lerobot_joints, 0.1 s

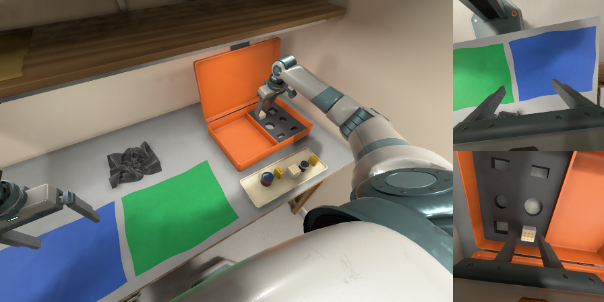R joints 42 53 -33 80 59 -84 6, 677 -528 867, 26 3 -97, -9 100 0, 52. L joints 73 58 -78 134 81 -94 75, 439 269 959, 0 0 -100, 0 100 0, 128. Torso joints 755. Base. Head -28 52. Camera 122 -36 1473, 54 -29 -79, -47 -88 0
{"right_j1.pos": 41.8, "right_j2.pos": 52.9, "right_j3.pos": -33.3, "right_j4.pos": 80.1, "right_j5.pos": 59.4, "right_j6.pos": -83.6, "right_j7.pos": 5.7, "right_grip.pos": 41, "left_j1.pos": 72.7, "left_j2.pos": 57.8, "left_j3.pos": -78.5, "left_j4.pos": 133.9, "left_j5.pos": 81.1, "left_j6.pos": -94.0, "left_j7.pos": 74.8, "left_grip.pos": 100, "t1.pos": 755.1, "forward.pos": 0.0, "left.pos": 0.0, "turn_left.pos": 0.0, "pan.pos": -27.9, "tilt.pos": 52.1}

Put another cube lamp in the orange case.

{"right_j1.pos": 39.2, "right_j2.pos": 57.0, "right_j3.pos": -32.0, "right_j4.pos": 86.1, "right_j5.pos": 63.7, "right_j6.pos": -84.3, "right_j7.pos": 1.1, "right_grip.pos": 41, "left_j1.pos": 72.7, "left_j2.pos": 57.8, "left_j3.pos": -78.4, "left_j4.pos": 133.9, "left_j5.pos": 81.1, "left_j6.pos": -94.0, "left_j7.pos": 74.9, "left_grip.pos": 100, "t1.pos": 755.1, "forward.pos": 0.0, "left.pos": 0.0, "turn_left.pos": 0.0, "pan.pos": -27.9, "tilt.pos": 52.1}
